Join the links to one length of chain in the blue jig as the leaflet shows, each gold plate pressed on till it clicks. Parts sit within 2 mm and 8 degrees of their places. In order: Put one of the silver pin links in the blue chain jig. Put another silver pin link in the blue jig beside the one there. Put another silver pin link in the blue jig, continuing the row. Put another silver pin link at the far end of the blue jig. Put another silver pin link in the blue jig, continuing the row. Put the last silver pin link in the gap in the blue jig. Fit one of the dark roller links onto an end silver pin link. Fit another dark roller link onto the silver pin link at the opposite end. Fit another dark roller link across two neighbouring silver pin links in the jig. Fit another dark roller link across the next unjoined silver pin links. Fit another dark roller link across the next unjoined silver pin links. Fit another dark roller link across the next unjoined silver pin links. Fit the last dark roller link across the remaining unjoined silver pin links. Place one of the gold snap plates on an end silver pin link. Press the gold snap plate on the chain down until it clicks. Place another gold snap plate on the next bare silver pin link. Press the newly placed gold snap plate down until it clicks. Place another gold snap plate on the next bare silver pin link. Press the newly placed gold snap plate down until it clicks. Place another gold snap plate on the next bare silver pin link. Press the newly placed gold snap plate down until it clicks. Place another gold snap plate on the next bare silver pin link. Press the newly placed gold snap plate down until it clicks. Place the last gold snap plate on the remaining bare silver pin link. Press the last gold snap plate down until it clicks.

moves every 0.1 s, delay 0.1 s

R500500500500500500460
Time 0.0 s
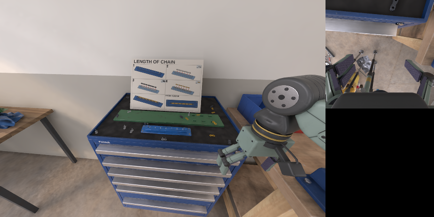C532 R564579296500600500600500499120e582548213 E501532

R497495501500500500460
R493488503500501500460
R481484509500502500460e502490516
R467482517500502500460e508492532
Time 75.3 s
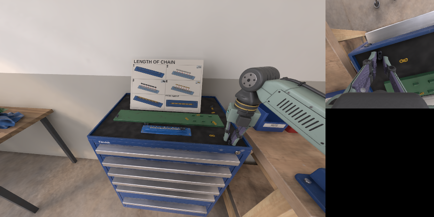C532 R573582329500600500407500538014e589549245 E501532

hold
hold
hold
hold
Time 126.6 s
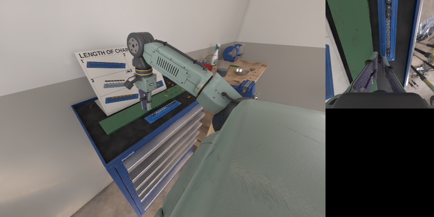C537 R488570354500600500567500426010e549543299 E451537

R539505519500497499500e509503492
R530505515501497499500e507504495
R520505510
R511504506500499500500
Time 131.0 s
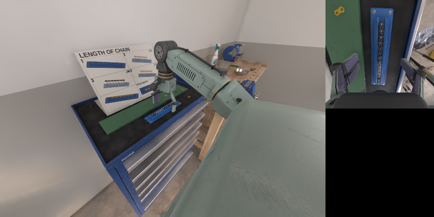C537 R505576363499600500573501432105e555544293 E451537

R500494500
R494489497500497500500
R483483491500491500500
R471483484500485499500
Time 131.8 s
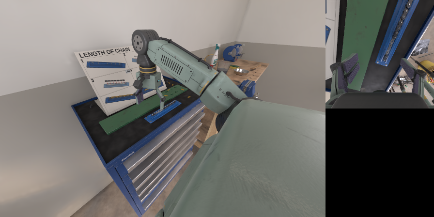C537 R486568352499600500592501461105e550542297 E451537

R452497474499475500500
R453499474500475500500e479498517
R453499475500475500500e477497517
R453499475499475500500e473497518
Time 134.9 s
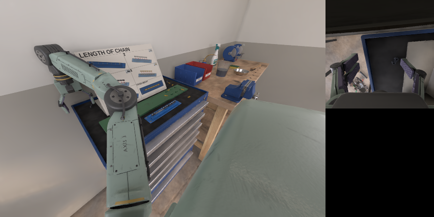C537 R395579365500600500577500564105e470547323 E451537

R501508500
R500507500
R499504500
R499502499
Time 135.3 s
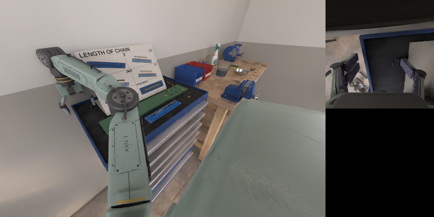C537 R396582365500600500577500564105e471549324 E451537

R498501498
R496500497
R494500495
R493500494
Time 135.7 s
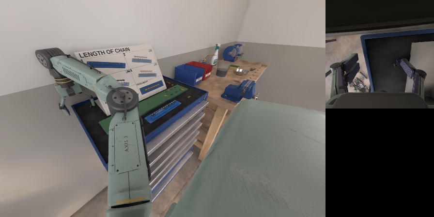C537 R395582364500600500577500564105e471549324 E451537

R493500494
R492500494
R492500494
R493500494
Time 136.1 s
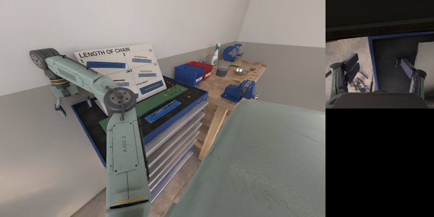C537 R391583362500600500577500564105e469549323 E451537

R494500494
R495500496
R497500498
R499500499
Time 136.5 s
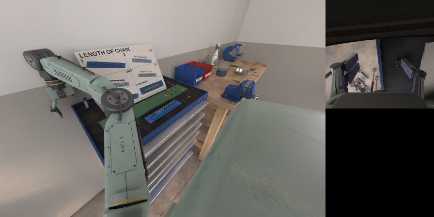C537 R389583360500600500577500564105e467549323 E451537

hold
hold
hold
R500496500500500500460
R500493500500500500460e498493497
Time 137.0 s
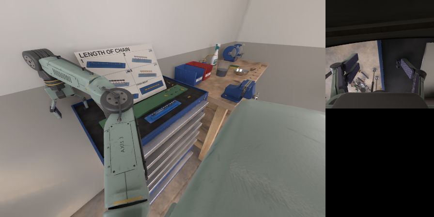C537 R389582359500600500577500564105e467549323 E451537

R500489500500500500460
R502488501500499500460
R508488503500496500460
R516490506500491500460
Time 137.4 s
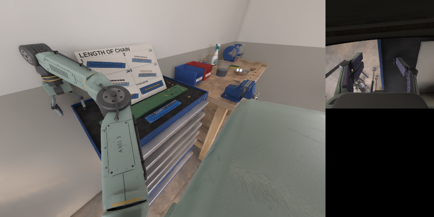C537 R389578359500600500576500565081e466546321 E451537

R524494509500487500460
R526498509500485500460
R521502507500488499460
R514503505500492499500
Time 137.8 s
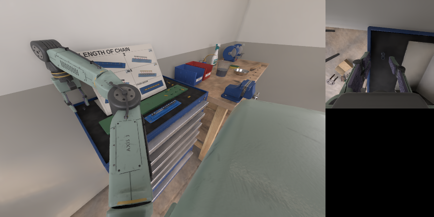C537 R399576363500600500562500578045e473546323 E451537

R507502503500496500500
R502501501
hold
hold
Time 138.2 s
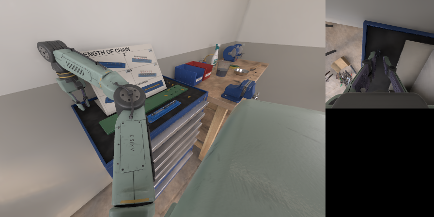C537 R401576364500600500558500581019e476547324 E451537

hold
R495502502500505500500e493497499
R491504503500509500500e490498498
R491504503500508500500
R495503502500505500500
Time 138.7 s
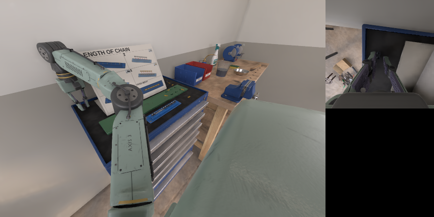C537 R399577365500600500563500577019e474546324 E451537

R498503501
R499504500
R500504500
R500503500
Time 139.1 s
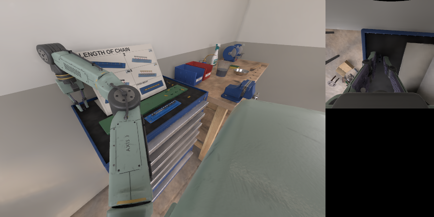C537 R398579365500600500567500574019e473547324 E451537

hold
hold
hold
R500500500500500500482
hold
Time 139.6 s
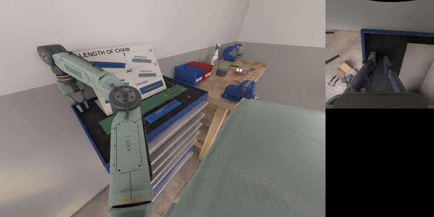C537 R398580365500600500567500575019e473548324 E451537

hold
hold
hold
hold
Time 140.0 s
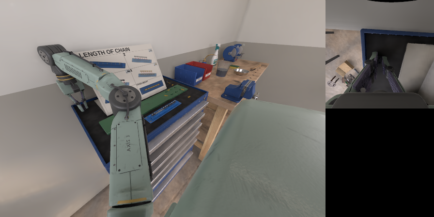C537 R398580365500600500567500575011e473548324 E451537

hold
hold
R500498500
R500494500
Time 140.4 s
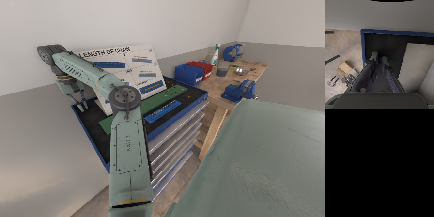C537 R398580365500600500567500575010e473548324 E451537

R508488492
R521484479
R532484469e544491502
R536488465e547492500
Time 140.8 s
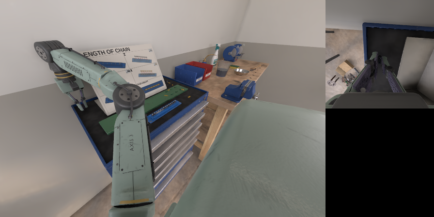C537 R402575361500600501567499575010e479546324 E451537

R536492464e545494498
R537494463e545497496
R538495463498499499500e544499494
R540496464498498499500e543500492
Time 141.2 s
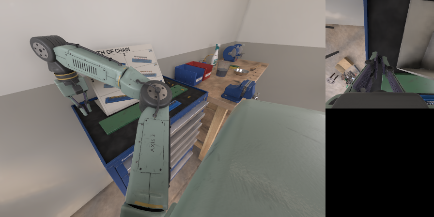C537 R417571346499600501567499575010e499543323 E451537

R541497470498495499500e542502491
R545497478499490500500e545499486
R548497490499483500500e545499483
R549497504499476499500e541499481
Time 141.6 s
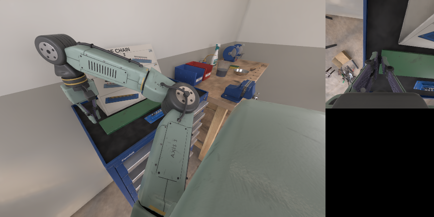C537 R435570333499600501560500580010e518543319 E451537

R550499515499471499500e538502481
R548499520499469499500e535501480
R548499521500469500500e531499479
R547500521500469500500e528499479
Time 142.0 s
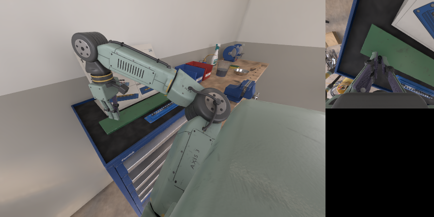C537 R456569338500600500524500597010e535543311 E451537

R547501522500468499500e526499479
R546501521500468499500e522497480
R546501521501469500500e520498480
R547503521501469500500e518497480
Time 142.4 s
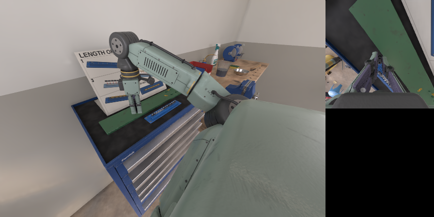C537 R476569347500600499478501598010e546543302 E451537

R543504520500471499500e514502486
R539504518500473499500e511501488
R528505513501480500500e508499490
R519505508501487500500e506500494
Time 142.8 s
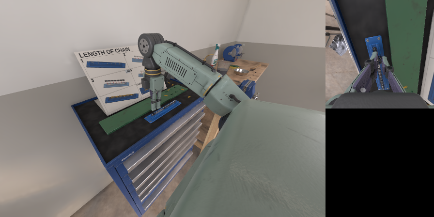C537 R495570356500600499439500579010e553543295 E451537

R510504505500492499500
R504503502
R501502501500499500500
hold
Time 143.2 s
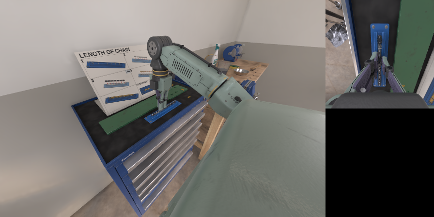C537 R500573358500600500429501571010e554544294 E451537

R500500500
hold
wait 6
R500501500500502500500
R500503500500504500500
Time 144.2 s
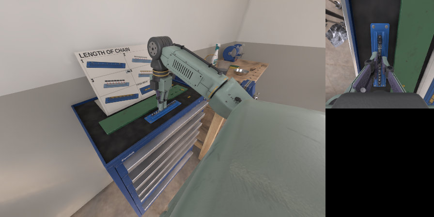C537 R501573358500600500429500570010e555544294 E451537

R500506500
R500507500
R500507500
R500505500
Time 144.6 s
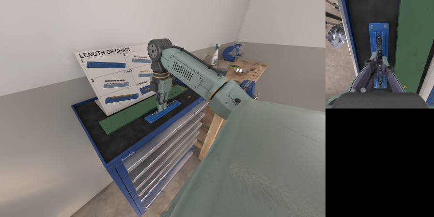C537 R500575358500600500431500573010e555545294 E451537

R500503500
hold
hold
R500500500499500501510
